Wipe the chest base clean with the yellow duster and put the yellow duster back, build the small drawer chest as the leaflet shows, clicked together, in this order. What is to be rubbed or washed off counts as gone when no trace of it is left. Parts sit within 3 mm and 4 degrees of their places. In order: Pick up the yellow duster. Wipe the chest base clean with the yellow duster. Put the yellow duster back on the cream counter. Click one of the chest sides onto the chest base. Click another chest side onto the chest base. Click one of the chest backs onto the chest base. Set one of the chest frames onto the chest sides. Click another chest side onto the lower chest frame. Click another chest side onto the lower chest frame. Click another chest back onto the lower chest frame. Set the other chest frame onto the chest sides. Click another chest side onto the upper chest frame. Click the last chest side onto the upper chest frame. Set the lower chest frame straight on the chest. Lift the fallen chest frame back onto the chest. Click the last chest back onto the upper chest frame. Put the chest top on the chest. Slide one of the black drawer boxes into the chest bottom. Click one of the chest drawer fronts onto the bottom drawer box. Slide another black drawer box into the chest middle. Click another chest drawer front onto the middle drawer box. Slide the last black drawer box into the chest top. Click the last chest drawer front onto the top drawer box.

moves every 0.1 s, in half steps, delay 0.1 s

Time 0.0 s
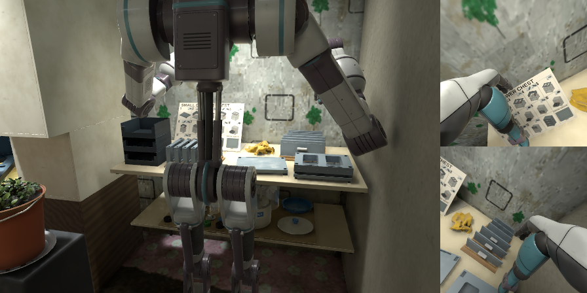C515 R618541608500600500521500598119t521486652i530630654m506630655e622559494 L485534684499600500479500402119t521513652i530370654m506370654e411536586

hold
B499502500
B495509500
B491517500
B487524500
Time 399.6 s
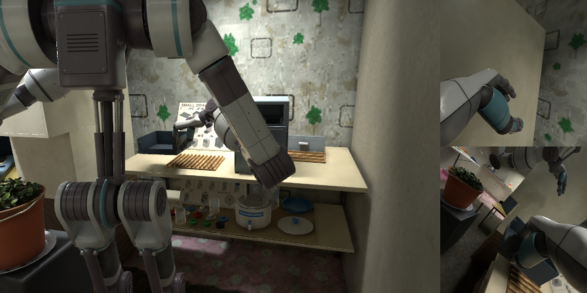C515 R459584573470593523408465517000t522549653i529567654m506567655e547570459 L362506628514560579571550450056t522480653i530404655m506404654e288537510

R596462414499492506500e567446407
R593462416499492506500
R593462416499492506500
R595460418499492506500
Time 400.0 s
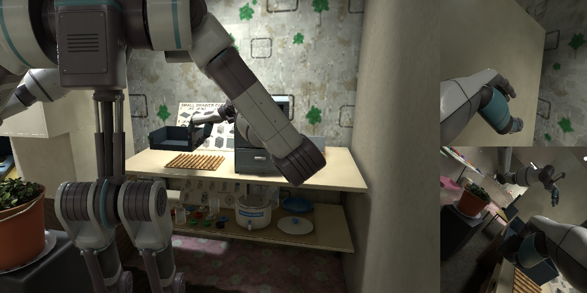C515 R479576555464591521409461512000t522549653i529567654m506567655e560558439 L362506628514560579571550450056t522480653i530404655m506404654e288537510

R595460418499494506500e528442406
R598460421499494504500e513450409
R601460428
R608458437500498502500
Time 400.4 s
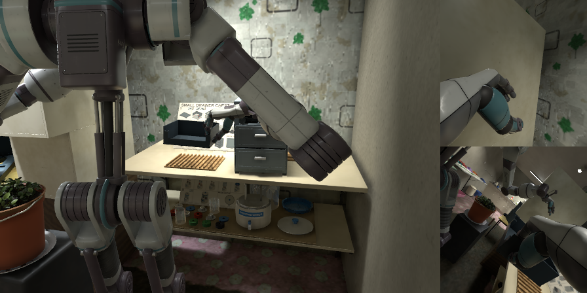C515 R499567538461590520409458508000t522549653i529567654m506567655e563547419 L362506627514560579571550450056t522480653i530404655m506404654e288537510

R612458448
R617458461500500502500
R623460473502502502500
R627464485502506500500
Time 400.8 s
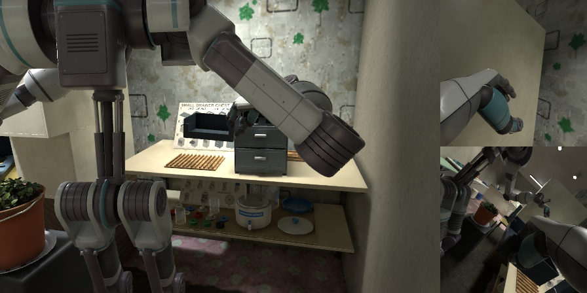C515 R522558527460589521410457508000t522549653i529567654m506567655e563541409 L362506627514560579571550450056t522480653i530404655m506404654e288537510

R627472496500506498500e524472501
R622484509499506494500
R613496517498506491500
R590502521497506493500
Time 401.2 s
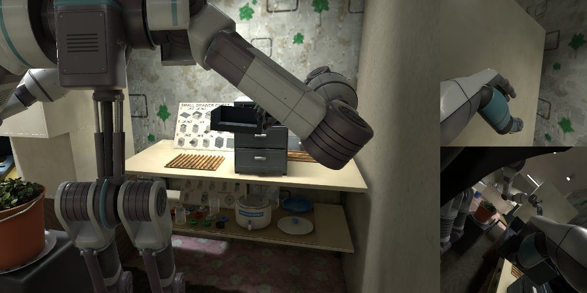C515 R548553527463590523410459512000t522549653i529567654m506567655e569536412 L362506627513560579571550450056t522480653i530404655m506404654e288537510

R565504523497504493500t501521492m501490495
R539504520499504496500
R521502516
R511500508
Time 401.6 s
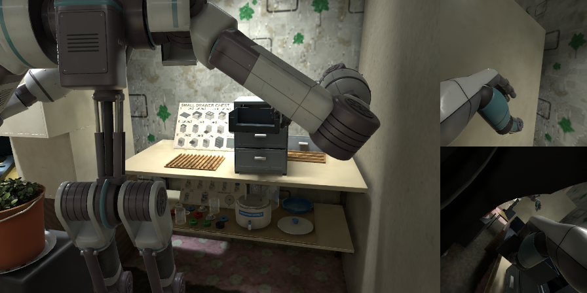C515 R560554531466591523409462515000t522549653i529567654m506567655e572534416 L362506628513560579571550450056t522480653i530404655m506404654e288537511

R504500503
hold
hold
R500498500
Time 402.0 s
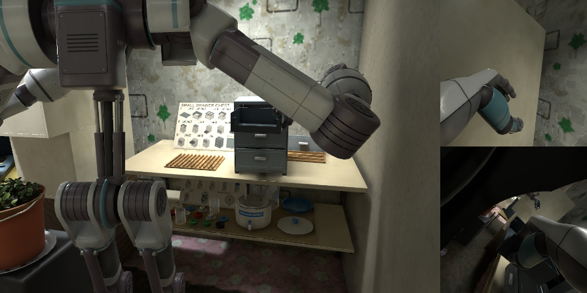C515 R561554532467591523408463516000t522549653i529567654m506567655e573534416 L362506628513560579571550450056t522480653i530404655m506404654e288537511

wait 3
R500500502502500500500
R497498506504502499500
R496498509505504497500
R498498510504504499500e500498498
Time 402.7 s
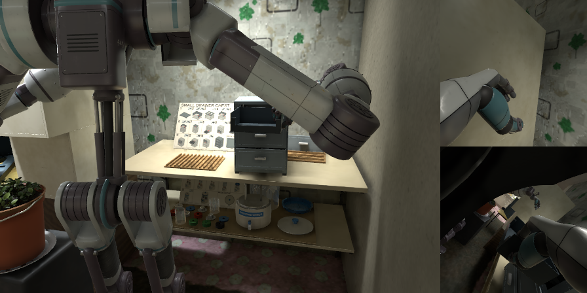C515 R560554533468592525408464516000t522549653i529567654m506567655e572534416 L362506628513560579571550450056t522480653i530404655m506404654e288537511

R500500510e506494503
R502500511e505498507
R500498512e504502513
R496498511
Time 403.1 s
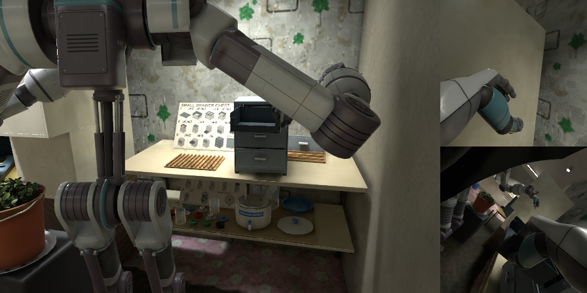C515 R560554535468591526408464517000t522549653i529567654m506567655e573533417 L362506628513560579571550450056t522480653i530404655m506404654e288537511

R494500509
R494500509
R498498510
R502498511
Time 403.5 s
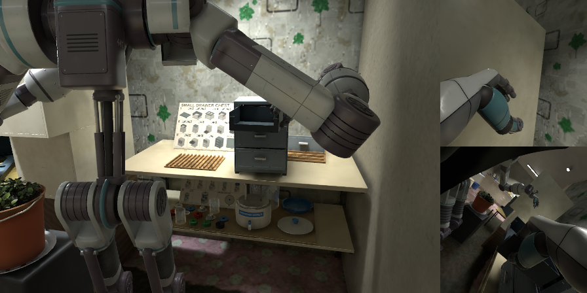C515 R560554537469591526408464517000t522549653i529567654m506567655e574533419 L362506628513560579571550450056t522480653i530404655m506404654e288537511

R504500511
R502500513502498500500
R504500511
R506500509500496500500
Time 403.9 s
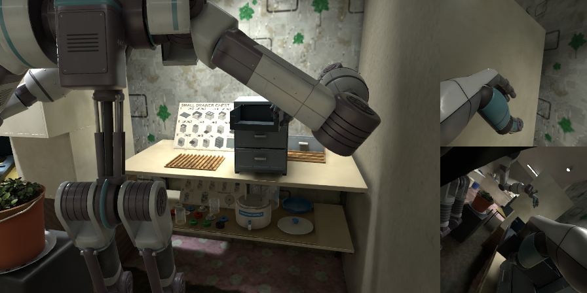C515 R560554540469591526408464516000t522549653i529567654m506567655e575533421 L362506628513560579571550450056t522480653i530404655m506404654e288537511

R509500508500494500500
R508498510
R509500508502496500500
R509500508500496500500
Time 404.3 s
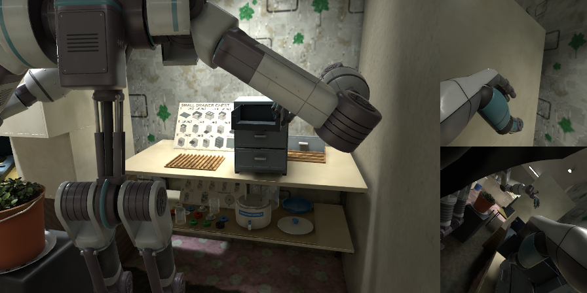C515 R562554542468591525408464513000t522549653i529567654m506567655e577532424 L362506628513560579571550450056t522480653i530404655m506404654e288537511

R509500508500494502500
R509498508
R509500508500496500500
R507500507500496500500
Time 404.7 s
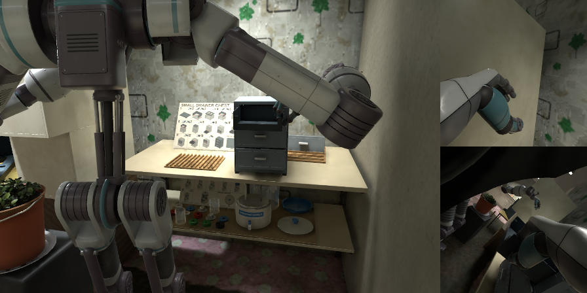C515 R564554543467591523407464510000t522549653i529567654m506567655e579530427 L362506628513560579571550450056t522480653i530404655m506404654e288537511

R505498505
hold
hold
hold
R504502513500498500500
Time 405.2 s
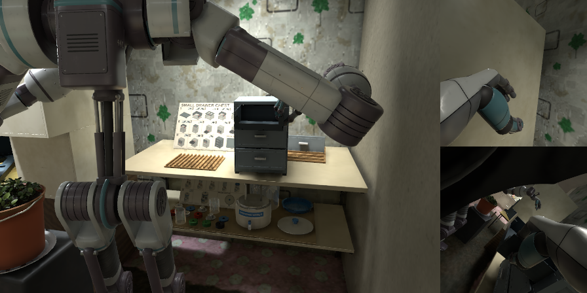C515 R565554544467591523407464509000t522549653i529567654m506567655e580530429 L362506628513560579571550450056t522480653i530404655m506404654e288537511

R507504530
R510504553500498500500e526480548
R512506567e530474559
R512502565
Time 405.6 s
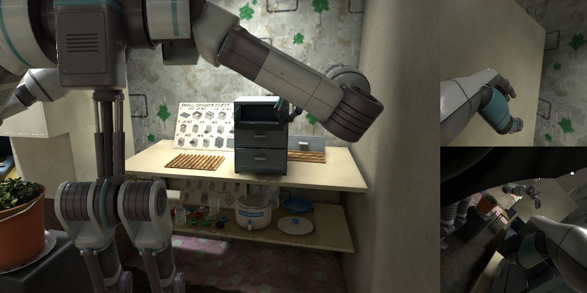C515 R566555551466592522407464508000t522549653i529567654m506567655e585526438 L362506627513560579571550450056t522480653i530404655m506404654e288537511

R510500553
R505500538
R504500523
R502500511
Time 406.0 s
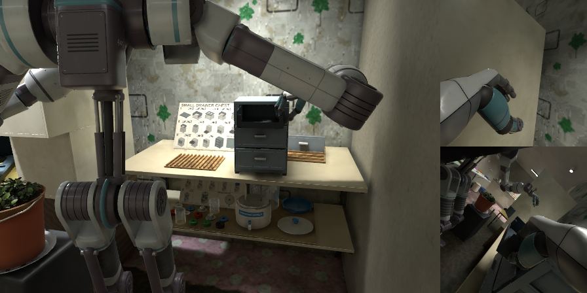C515 R568556562466592521407464508000t522549653i529567654m506567655e588524446 L362506628513561579571550450056t522480653i530404655m506404654e289537511

hold
hold
hold
hold
Rt500510496i501493497m500495497
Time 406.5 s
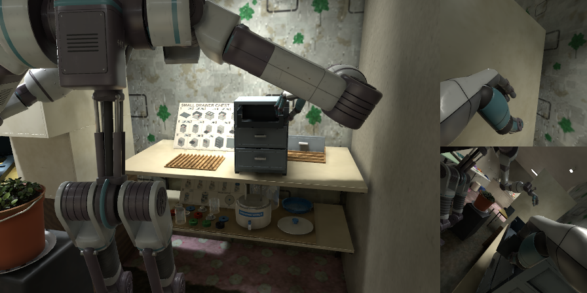C515 R568556563467592522407464508000t522549653i529567654m506567655e588524446 L362506628513560579571550450056t522480653i530404655m506404654e288537510

Rt499500500i500499500m500499500
Rt500499500i500501500m500501500
hold
Rt500500499i500501500m500501500
Rt500499500i500501500
Rt500495500i499505500m500505500
Rt500490500i500510499m500511499
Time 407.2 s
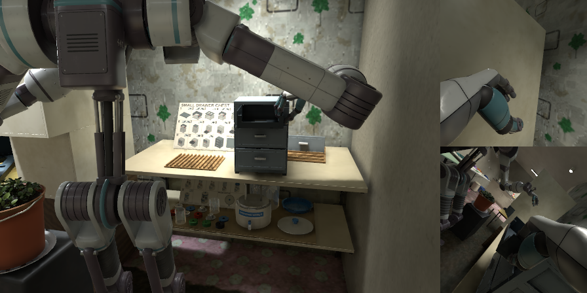C515 R568556563466592522407464508003t522546653i529570655m506569655e588524446 L362506628513560579571550450056t522480653i530404655m506404654e288537510

Rt500489500i501512500m500511499
Rt500493500i501507500
Rm500502500
hold
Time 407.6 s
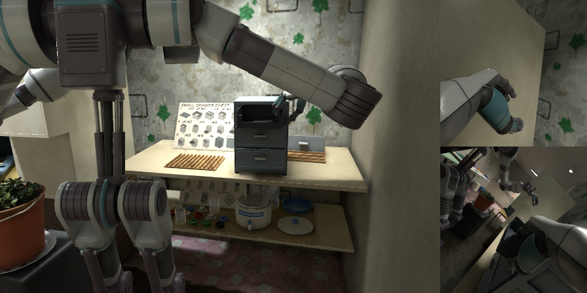C515 R568556563466592522407464508024t522536653i529581654m506581654e588524446 L362506628513560579571550450056t522480653i530404655m506404654e288537510

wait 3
R500498500
R500492500
R500480500
R500462500
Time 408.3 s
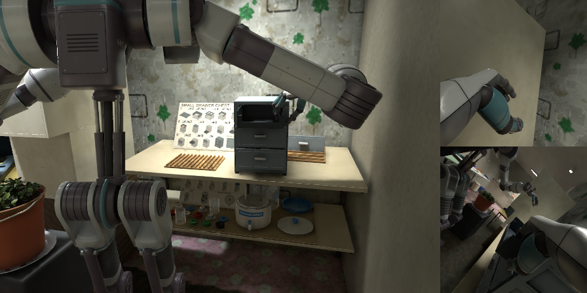C515 R568554563466592522407464508024t522536653i529581654m506580654e588523446 L362506628513560579571550450056t522480653i530404655m506404654e288537510

R503440496e512476500
R512430488
R525434474
R530450469
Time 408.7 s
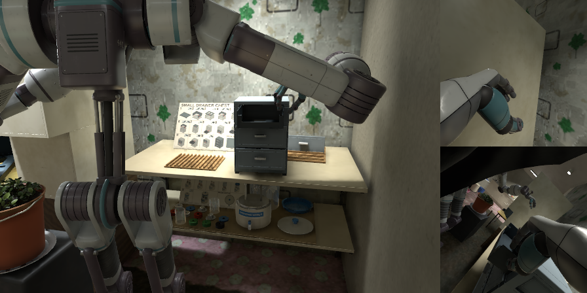C515 R571541560467592522407464508024t522536653i529581654m506580654e590519445 L362506628513560579571550450056t522480653i530404655m506404654e288537510

R526466472
R517482485
R507494493
hold
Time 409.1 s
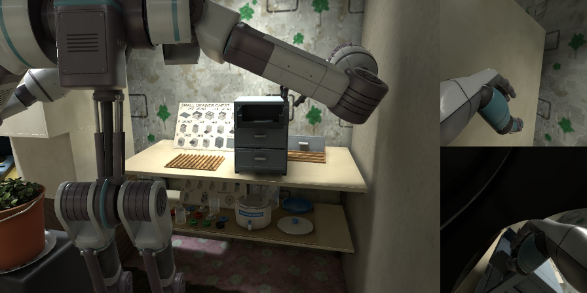C515 R575536556466591522407464508024t522536653i529581654m506580654e589519443 L362506627513560579571550450056t522480653i530404655m506404654e288537510

hold
hold
Rt499499501i500502501
Rt499488502i499514503m500490493
Rt499471503i496531503m501478472
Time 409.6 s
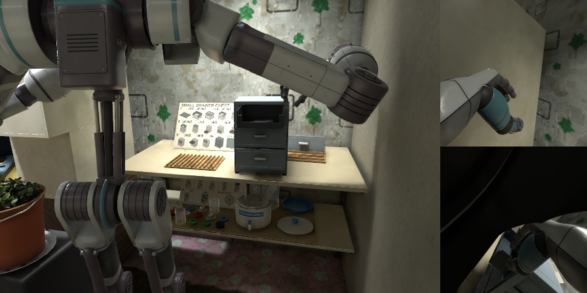C515 R575536556466592522407464508028t521533654i529585656m506578653e590519443 L362506627513560579571550450056t522480653i530404655m506404654e288537511

Rt501460500i494538499m502475453
Rt501463497i493534495m502486450
Rt501476495m501499469
Rt500489497m500500485
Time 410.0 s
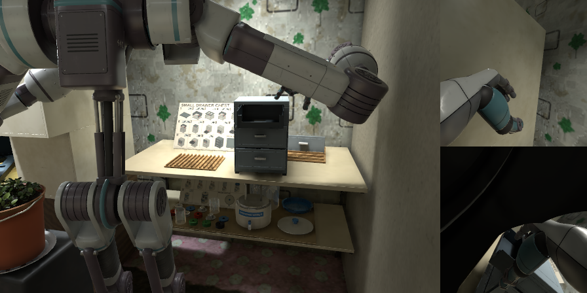C515 R575536556466592522407464508080t522490653i522627653m508555598e590519443 L362506628513560579571550450056t522480653i530404655m506404654e288537511

hold
hold
hold
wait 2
R509492508505504497500t500506502i500492502
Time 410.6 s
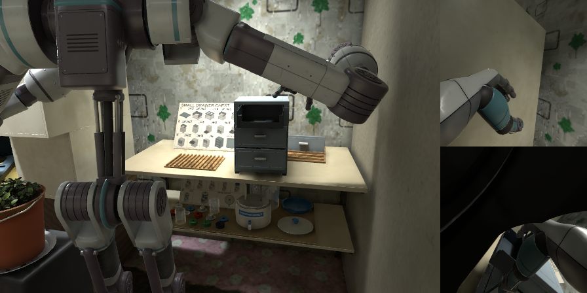C515 R575536556466592522407464508085t521486652i521629653m508554593e590519443 L362506628513560579571550450056t522480653i530404655m506404654e288537511

R517484517509508494500t500510502i500489502
R533474531518514489500t500512501i500487501e500500498
R547468542524520482500t500512500i500488500
R563464557527528475500t500509499i500489500
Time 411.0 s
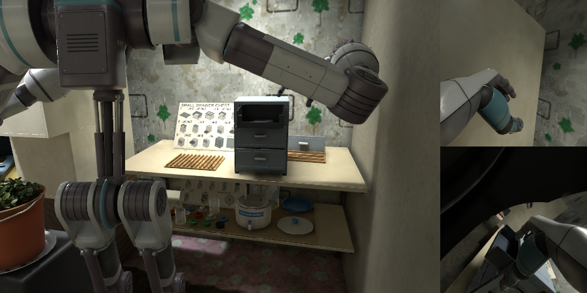C515 R580532561474591533406469512067t522498654i521616655m508554593e590519443 L362506628513561578571550450056t522480653i530404655m506404654e288538511

R574466569528532469500t500509500i500490500
R580486580522530468500t500509500i500489500e509484516
R579506586518526469500t500511500i500495500e514474523
R570530593515520474500t500509500i500495500e514474531
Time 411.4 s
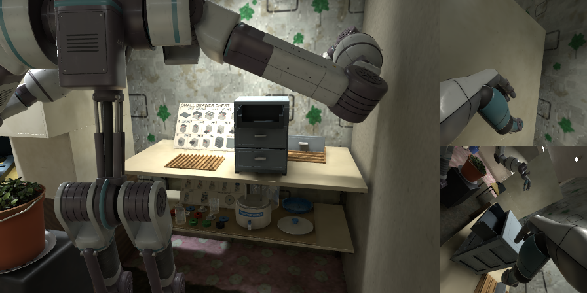C515 R597527577501587550405486527049t522509653i521603655m508554593e592516447 L362506627513560579571550450056t522480653i530404655m506404654e288537511

R562552593512514478500t500504500i501494500m500500499e515474541
R552570593509508483500t500499500i500499500
R542574591508502489500t500501500i500499500
R531574581507500493500t500506500i500495500e505488558
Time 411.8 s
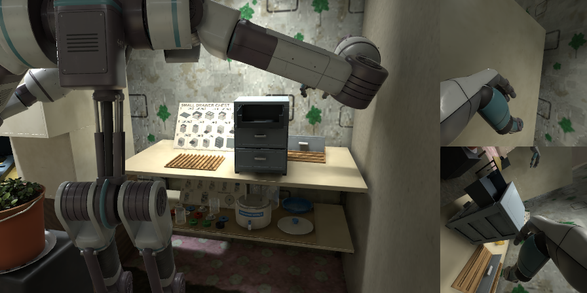C515 R610538596516582555406496534042t522514653i522599655m508554593e595510459 L362506628513560579571550450056t522480653i530404655m506404654e289537511

R523570570507500495500t500514499i501486499m501500496e497506557
R521570563507498495500t500501500i500501500m500500501e486530561
R516576566509496496500
R513584572509496498500
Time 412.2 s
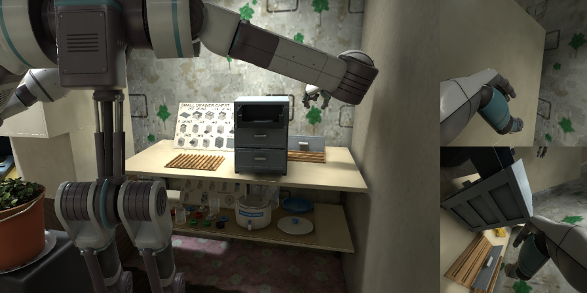C515 R616553611518579559405497532031t522522653i522593654m508554591e592515472 L362506627513561579571550450056t522480653i530404655m506404654e289538511

R508594575507496497500
R502602576507498495500
R492608572509498494500
R483610566511500494500
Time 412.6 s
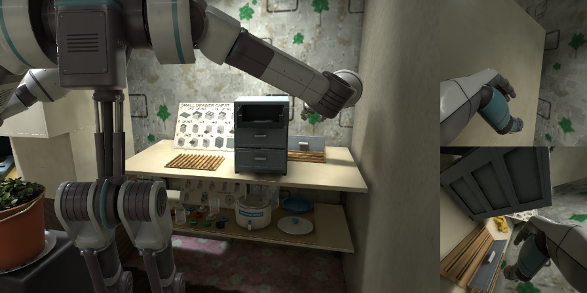C515 R617573627517575563404497529039t522517653i522599655m508554593e583528491 L362506628513561579571550450056t522480653i530404655m506404654e289538511

R477604555512502492500
R473596546512504492500e456544537
R475576534509504494500e465532526
R481556525507502495500e472524521
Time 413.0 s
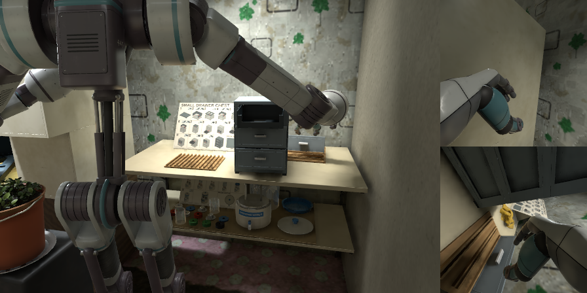C515 R613593638521569569404499530039t522517653i522599655m508554593e573536501 L362506628513560579571550450056t522480653i530404655m506404654e288537511

R490536519
R495524513
R499508508
R500504502
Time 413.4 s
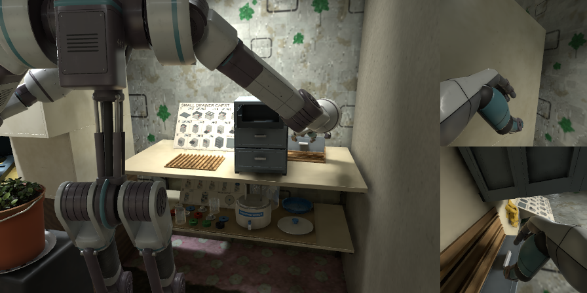C515 R611600642522567571405500530039t522517653i522599655m508554593e570538505 L362506628513560579571550450056t522480653i530404655m506404654e288537511

hold
hold
hold
hold
R503508507502500498500
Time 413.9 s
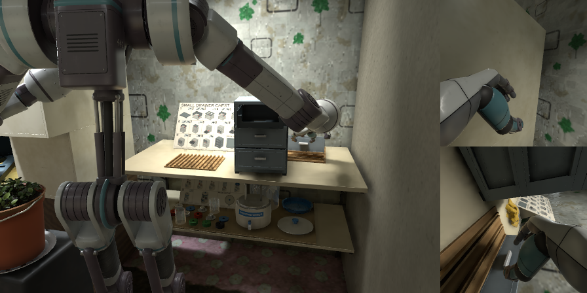C515 R611600642522567570405500530039t522517653i522599655m508554593e570538505 L362506628513560579571550450056t522480653i530404655m506404654e288537511

R508514514503500496500
R508522522
R509524526
R506522523
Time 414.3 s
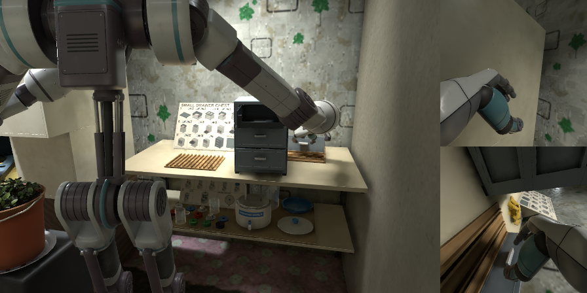C515 R613604646523566572405501530039t522517653i522599655m508554593e567537513 L362506627513560579571550450056t522480653i530404655m506404654e288537511

R505514517500502498500
R502506509
hold
hold
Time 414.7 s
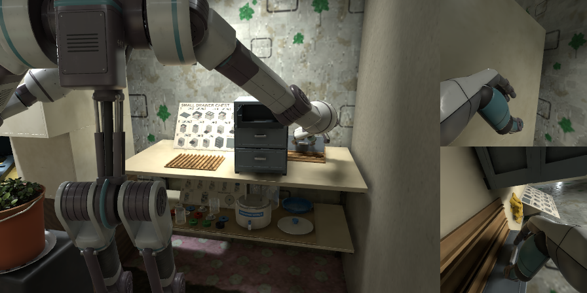C515 R614606648524566572405501530039t522517653i522599655m508554593e565535518 L362506628513560579571550450056t522480653i530404655m506404654e288537511

hold
hold
Rt500502500i500498500
Rt500505500i500495500
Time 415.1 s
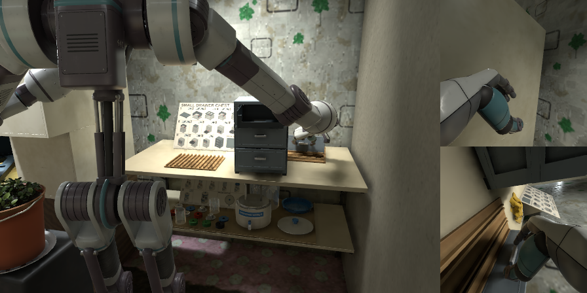C515 R614606648524566571405502531039t522517653i522599655m508554593e565535517 L362506628513560579571550450056t522480653i530404655m506404654e288537511

R500500500t499509500i500491500
Rt500511500i501489500
Rt500511500i501489500
Rt501505499i501493499m500500499
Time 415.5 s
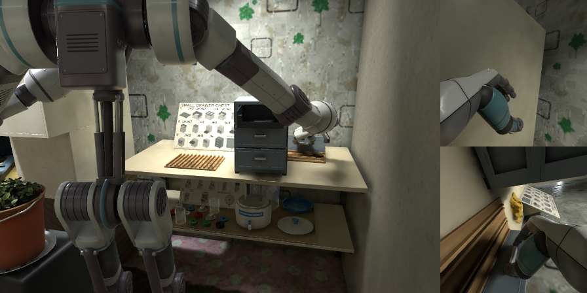C515 R614606648524566571405502531027t521525654i522591655m508554593e565535517 L362506628513560579571550450056t522480653i530404655m506404654e288537511

Rt501518496i502481496m501500496
Rt503531490i505468490
Rt503535490i505467490m500500496
Rt503537489i506464488m500500496
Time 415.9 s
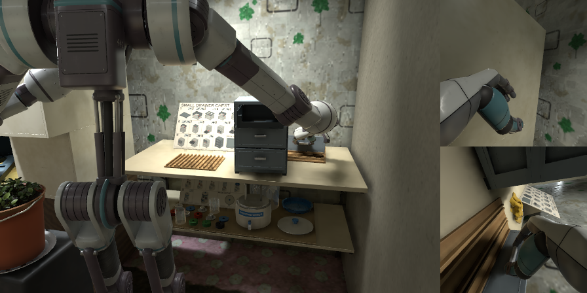C515 R614606648524566571405502530025t522526653i522590654m509554589e565535517 L362506628513560579571550450056t522480653i530404655m506404654e288537511

Rm500500496
Rm500500496
Rm500500496
R500496500
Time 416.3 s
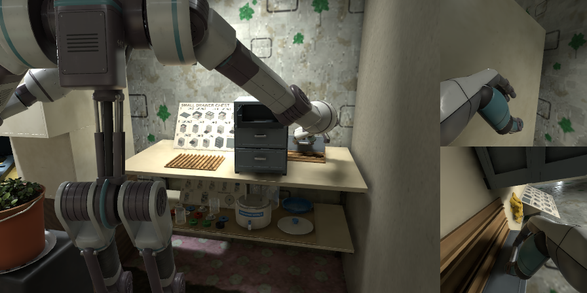C515 R614606648524566571405502531025t522526653i522589654m509554584e565535517 L362506628513560579571550450056t522480653i530404655m506404654e288537511

R500484500m500500496
R502466498
R504448491
R509438475m500501498e538496440
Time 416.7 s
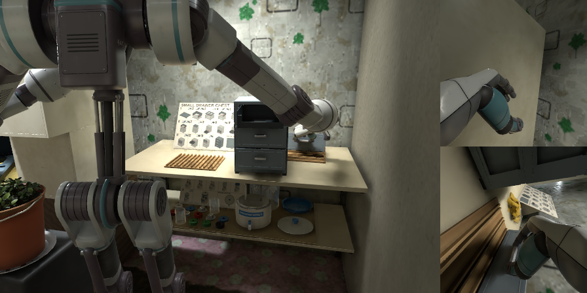C515 R614599648524566571405502531025t521526653i522589654m509554580e568536513 L362506628513560579571550450056t522480653i530404655m506404654e288537511

R514442446502502498500e553498402
R517452420503504496500e556498376
R518458406503504496500
R518460404504504499500
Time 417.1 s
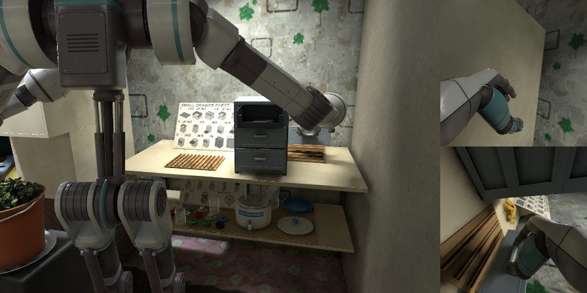C515 R617589633528565571406504534026t521526653i522589654m509555579e579535490 L362506627514560579571550450056t522480653i530404655m506404654e288537511

R516468407504504499500
R511472410503504496500e514504395
R507472410503502496500e492528405
R505472401502502498500e471550407
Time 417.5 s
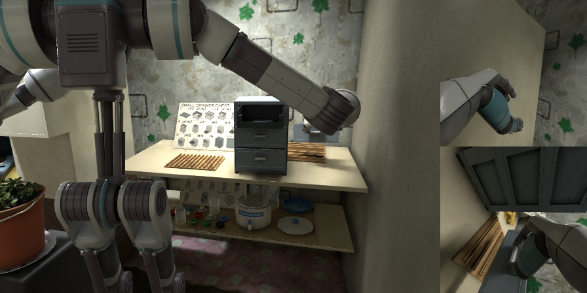C515 R619582614532563571407505537026t521526653i522589654m509555579e582535467 L362506628514560579571550450056t522480653i530404655m506404654e288537510

R501472386504504499500e449570405
R496470373505504497500e445562392
R489474366503504496500e454536379
R483474366501502496500
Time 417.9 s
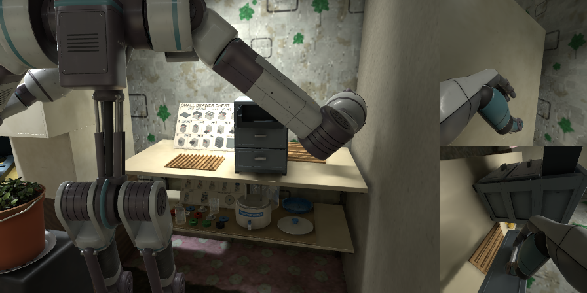C515 R618576588535560572408506539026t521526653i522589654m509555579e572546444 L362506628514560578571550450056t522480653i530404655m506404654e288537510

R478472370501502496500
R476474371
R474472371500500498500
R472470370500496500500
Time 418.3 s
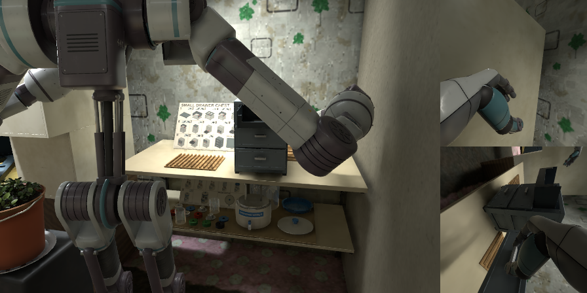C515 R613569561537559572409508540026t521526653i522589654m509555579e562548419 L362506628514560579571550450056t522480653i530404655m506404654e288537510

R465468373502492502500
R456468380501486506500
R439466391500478510500e459484427
R421464410499470514500e471478438
